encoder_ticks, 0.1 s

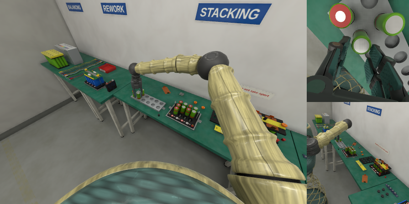R joints 104 -3 65 72 -68 -71 55, 775 255 77, 0 0 -100, 24 -97 0, 39. Torso joints 593. Camera 131 14 644, 70 12 -70, 17 -99 0
3234,2011,2787,2871,1279,1243,2672,39,593

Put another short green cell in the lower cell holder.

3234,2011,2787,2871,1279,1243,2672,22,593
